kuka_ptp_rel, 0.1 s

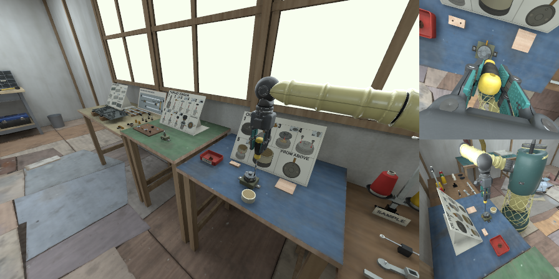R joints 121 42 74 99 -67 -92 -88, 733 -178 222, 0 -1 -100, -61 -79 1, 31. Torso joints 492. Base. Camera 142 3 550, 89 4 -46, 5 -100 0

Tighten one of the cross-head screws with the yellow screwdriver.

PTP_REL {A1 0.22, A2 -0.15, A3 -0.65, A4 -0.08, A5 0.15, A6 0.49, A7 6.81}
GRIP(21.8)
SET_torso({t1 1.0})
